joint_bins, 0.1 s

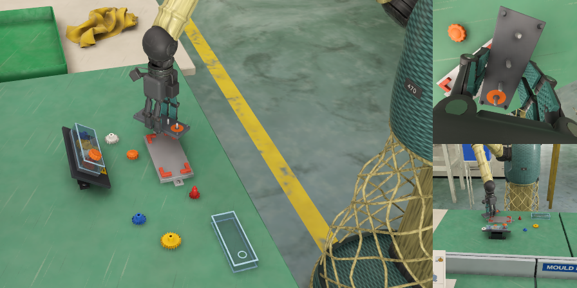R joints 132 24 14 101 -44 -40 83, 757 -295 78, 0 -1 -100, -82 -57 0, 56. Torso joints 666. Base. Camera 1098 850 961, -32 -71 -63, -93 37 4

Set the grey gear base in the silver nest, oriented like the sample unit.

128 123 126 128 134 130 140 89 128 128 128 128
